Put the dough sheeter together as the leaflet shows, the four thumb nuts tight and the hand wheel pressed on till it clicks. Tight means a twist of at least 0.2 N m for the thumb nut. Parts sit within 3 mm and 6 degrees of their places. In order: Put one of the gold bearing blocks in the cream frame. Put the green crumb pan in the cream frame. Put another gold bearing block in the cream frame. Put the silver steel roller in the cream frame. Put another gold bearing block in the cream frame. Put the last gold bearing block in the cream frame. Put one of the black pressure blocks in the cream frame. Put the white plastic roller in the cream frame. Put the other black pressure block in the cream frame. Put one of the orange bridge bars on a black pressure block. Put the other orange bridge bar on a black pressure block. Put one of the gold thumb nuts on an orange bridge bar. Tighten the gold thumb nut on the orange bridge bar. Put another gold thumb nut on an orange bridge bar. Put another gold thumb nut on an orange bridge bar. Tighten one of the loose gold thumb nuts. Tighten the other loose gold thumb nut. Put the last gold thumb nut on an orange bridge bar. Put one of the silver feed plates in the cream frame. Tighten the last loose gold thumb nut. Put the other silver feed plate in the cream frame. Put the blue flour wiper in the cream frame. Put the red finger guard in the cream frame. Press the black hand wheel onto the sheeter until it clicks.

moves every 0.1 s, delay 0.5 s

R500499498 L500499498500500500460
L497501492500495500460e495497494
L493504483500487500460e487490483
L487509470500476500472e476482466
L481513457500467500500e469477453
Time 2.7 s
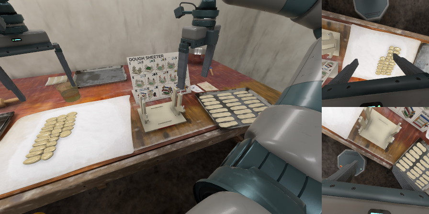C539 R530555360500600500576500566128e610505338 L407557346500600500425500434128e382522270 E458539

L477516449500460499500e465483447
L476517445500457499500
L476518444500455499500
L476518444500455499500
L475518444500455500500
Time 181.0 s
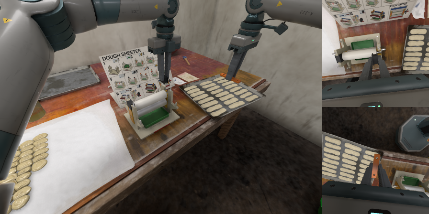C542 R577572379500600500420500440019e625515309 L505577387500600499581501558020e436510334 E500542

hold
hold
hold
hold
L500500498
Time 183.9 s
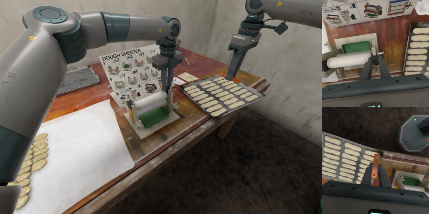C542 R577572379500600500420500440019e625515309 L507593388500600500582500558033e438519338 E500542

R490499500 L499494499
R478500501 L499486499
R459501504 L497469499
R442501506500501500500 L494455498500501500500
R429502507 L485454497500507500500
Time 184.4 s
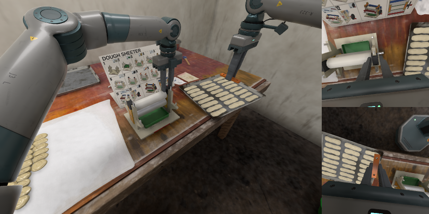C542 R577572379500600500420500440019e625515309 L507593388500600500582500558030e438520338 E500542

R423502508e447493531 L474465496500516500500
R421503508 L458479494500526500500
R422503509500501500500 L446489493500534500500
R421503508 L436493492500538500500
R422502508 L432495492500541500500
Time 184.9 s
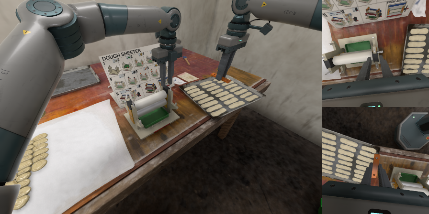C542 R564573381500600500419500441019e619514314 L507583388500600500582500557030e438516336 E500542

R424504508501501500500 L431495491500541500500
R427507508 L431495491500542500500
R443515505 L431495491499542501500
R462521503 L431495492499542501500e450509483
R482519501 L432495491499542501500
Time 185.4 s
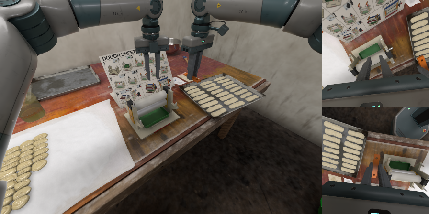C542 R533574385500600499419499442019e597512326 L488576386500600500598500520030e423512333 E500542

R494512500 L433495491500542501500
L433495491500542501500
L434495491500541501500
L442496492499535500500
L454497494499528500500
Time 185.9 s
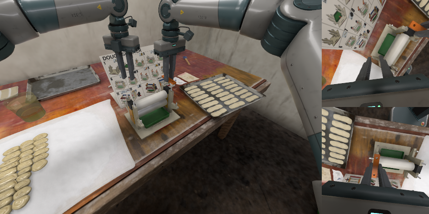C542 R509580388500600500418500442019e575514333 L460574384500600500592500462030e399516328 E500542

L472497496500518501500
L487498498500509501500
L497498498
hold
hold
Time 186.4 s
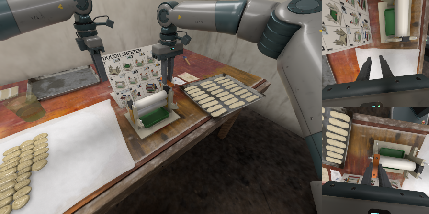C542 R508582389500600500418500442019e574516334 L433573381500600500558500418030e380520318 E500542

hold
hold
hold
R503498499 L503499499
hold
R503499499 L503499499
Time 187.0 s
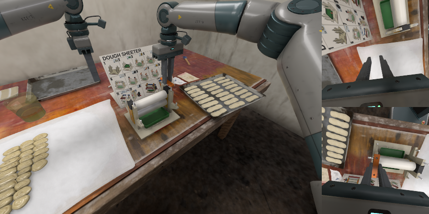C542 R508582389500600500418500442019e574516334 L428572380500600500548500412030e375522316 E500542

hold
hold
hold
hold
R501500498
R501502498
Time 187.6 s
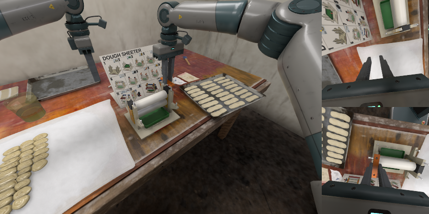C542 R508582389500600500418500442019e574516334 L429572381500600500548500412030e376522316 E500542

R501504498
R501505498e496502502
R501506499
R501506499
R501506498
R501506498
R501506498
R501506499
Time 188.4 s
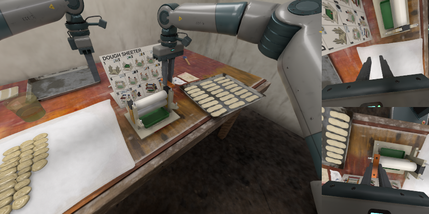C542 R508584388500600500418500442019e575516334 L429573381500600500548500412030e376522316 E500542

R501506499
R501506499
R501505499
R501505499
R501503499
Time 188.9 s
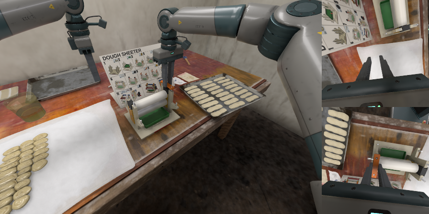C542 R508586388500600500418500442019e575517334 L429572381500600500548500412030e376522316 E500542

R501502499
R501499499
hold
hold
hold
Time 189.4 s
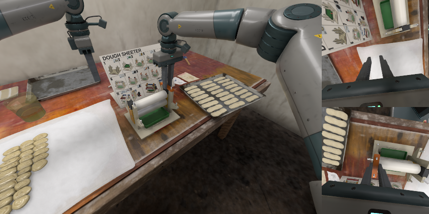C542 R508589388500600500418500442019e575518335 L429572381500600500548500412030e376522316 E500542

hold
hold
R501499499500500500514
R501499499500501500510
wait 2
R501499498500500500500
hold
R501495498
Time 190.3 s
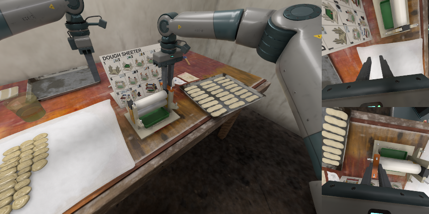C542 R508589389500600500418500442025e575518335 L429572381500600500548500412030e376522316 E500542

R501487499
R503476499500499500500
R508463497500497500500
R517459493500491500500
R531466488500479500500
R543476484500466500500
R553485482500458500500
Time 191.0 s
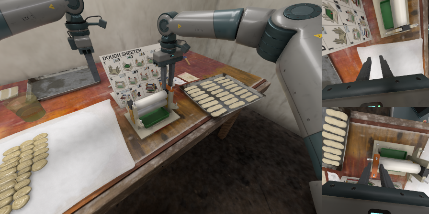C542 R508588388500600500418500443029e575518335 L429572381500600500548500412030e376522316 E500542

R555489481499457500500
R549491483499463500500
R538493486499471500500
R522496491
R510498495
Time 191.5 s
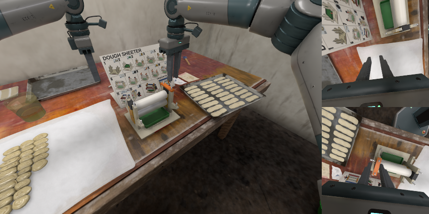C542 R516575386500600500431500428029e582512331 L429572381500600500548500412030e376522316 E500542

hold
hold
R501499499500500500500
hold
hold
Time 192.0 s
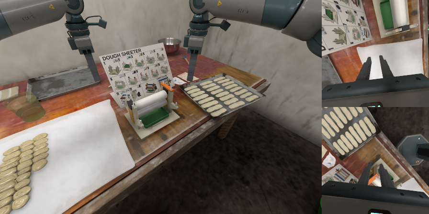C542 R534572380500600500473500404029e599514326 L428572381500600500548500412030e375522316 E500542

B499502501
B495506503
B491512506
R498498497 B487519509
B483524512
B478529515
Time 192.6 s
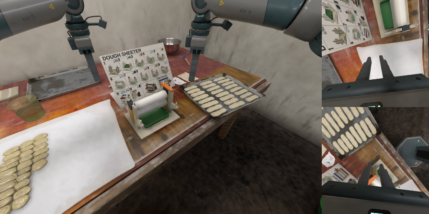C542 R534572379500600500475500403029e600514326 L428572381500600500548500412030e376522316 E500542

B475534518
B472539520
B468543522
B465547524
B463550526
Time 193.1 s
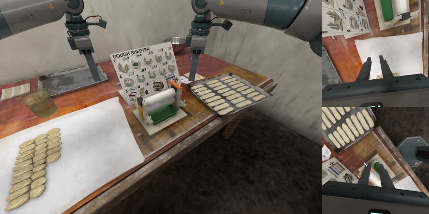C542 R534572379500600500475500403029e602514326 L428572380499600500548500412030e377522317 E500542

B460553528
B458556529
B456558530
B455560531
B454561532
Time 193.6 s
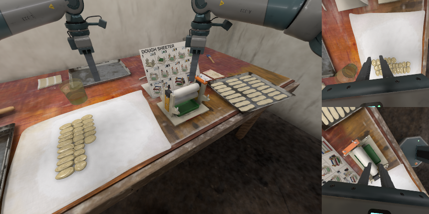C542 R534572379500600500475500403029e604514326 L428572380500600500548500412030e379522319 E500542

B454561532
B454561532
B455560531
B456559530
B457557530
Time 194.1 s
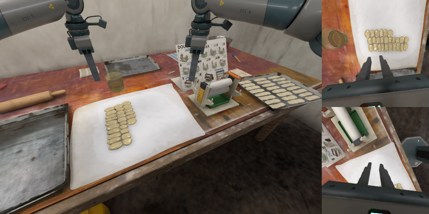C542 R534572379500600500475500403029e605514327 L428572380500600500548500412030e380522319 E500542

B458556529
B460553528
B463550526
B466546524
B469542521
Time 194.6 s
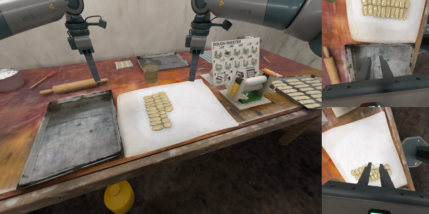C542 R534572379500600500475500403029e605514327 L429572381500600500548500412030e380522320 E500542

B472538519
B476533517
B480528515
B484523512
B487517509
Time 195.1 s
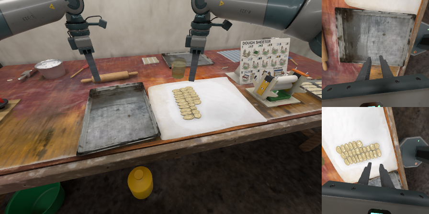C542 R535572380500600500475500403029e604514327 L429572381500600500548500412030e379522319 E500542

B491511506
B496506503
B501504504
B507508513
B512516526
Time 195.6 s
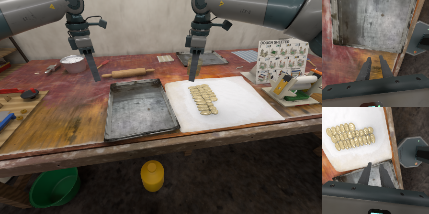C542 R535572380500600500475500403029e602514326 L429572381500600500548500412030e378522318 E500542

B518525538
B523532549
B527539559
B530544568
B532549574
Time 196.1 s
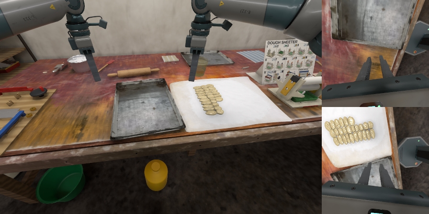C542 R534572380499600500475500403029e600514325 L428572381499600500548500412030e376522317 E500542

B534551579
B534553581
B535553582
B534552579
B532549575
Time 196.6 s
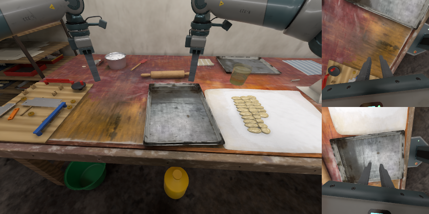C542 R534572379500600500475500403029e605514321 L428572381499600500548500412030e380522317 E500542

B530545569
B527539561
B523533552
B518526541
B513518528
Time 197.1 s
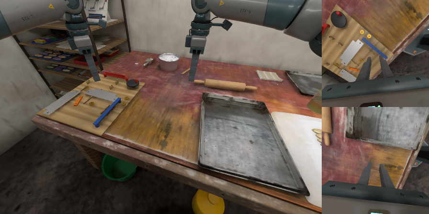C542 R534572379500600499475500403029e606514320 L429573380500600500548500412030e381522317 E500542

B507509515
hold
hold
hold
hold
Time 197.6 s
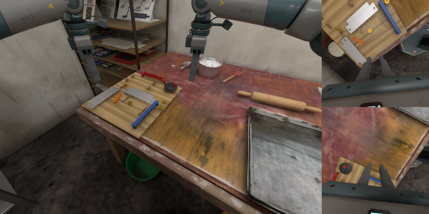C542 R535572379501600499475500403029e603514323 L429573380500600500548500412030e378522316 E500542

hold
hold
hold
hold
hold
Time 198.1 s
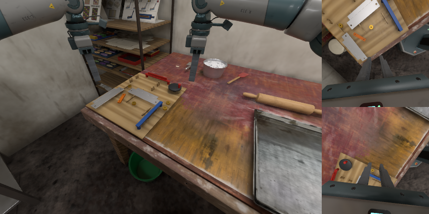C542 R534572379500600500475500403029e600514326 L429572381500600500548500412030e375522316 E500542

hold
hold
R494506501500500500531 L503507507500493500530
R487514503500501500500 L506515517500485500500
R474528506500502500500 L511529532500474500500
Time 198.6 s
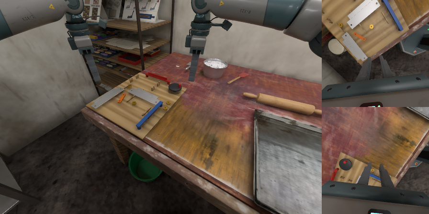C542 R534572379500600500475500403029e600514326 L428572381500600500548500412030e375522316 E500542

R464539510 L514540544500465500500
R456548512500502500500 L516547552501458500500
R453551512501503500500 L517549554501455500500
R454552511501503500500 L516547551501455501500
R456552510501503501500 L515546545501457501500
R467553508 L511548535502469501500
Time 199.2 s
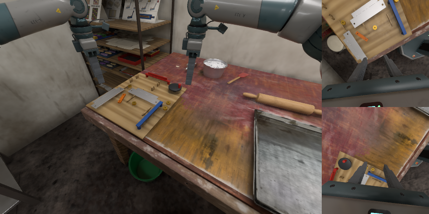C542 R531576381500600500474500404060e597516328 L430577386500600499559500420060e379524320 E500542

R477553505 L508551524502482500500
R489547502e487526508 L504549513
R495537500 L502541505
R499522499 L501526500
hold
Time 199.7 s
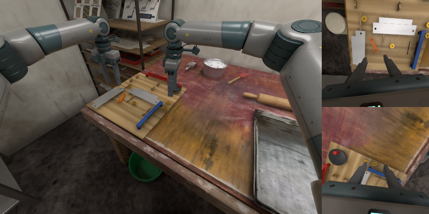C542 R512596386501600499470500405060e582527336 L436596406500600498595499468060e396533332 E500542

hold
L501500499
R501499499 L501499499
hold
R501503499500500500480 L501502499500500500474
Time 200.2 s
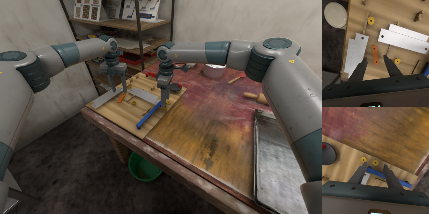C542 R506614387500600500469500405060e576536339 L438614412500600499599500483060e401543335 E500542

R501510499500501500500 L501510498
R501519498 L501518498
R501525499 L501525498501499501500
R501525499 L501525499
R501520499 L501520498
